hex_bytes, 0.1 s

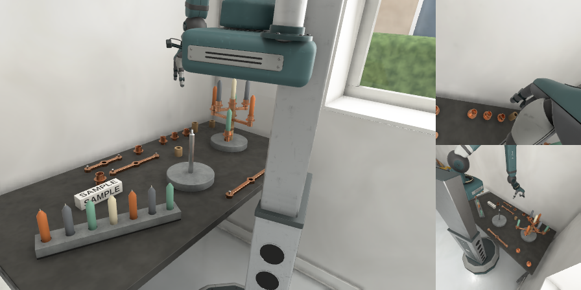R -138 249 1178, -5 100 -2, -34 0 94, 72, tips 15 -12 123, 16 105 124, 6 44 74. Base. Camera 1342, 3 40 92, 100 -7 0

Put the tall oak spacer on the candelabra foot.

7FE80182880080080040A800800800800800800800800800800800800
